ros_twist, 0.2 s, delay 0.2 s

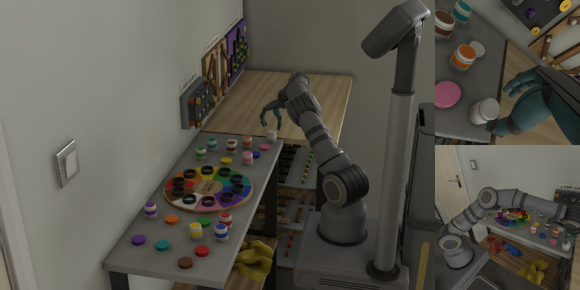R 365 -483 66, 0 0 -100, 93 -38 0, 50, tips 13 8 104, 18 70 105, 3 71 105. Base. Camera -4 1459 952, 26 -86 -44, -96 -27 -4

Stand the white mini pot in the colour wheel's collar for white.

twist: {linear: {x: -0.002, y: 0.009, z: -0.084}, angular: {x: -0.02, y: 0.01, z: 0.00}}
gripper: {position: 0.050}
thumb: {thumb_x: 0.000, thumb_y: 0.009, thumb_z: -0.001}
index: {index_x: 0.000, index_y: -0.010, index_z: 0.000}
middle: {middle_x: 0.000, middle_y: -0.008, middle_z: 0.000}
cmd_vel: {linear: {x: 0.000, y: 0.000}, angular: {z: 0.00}}
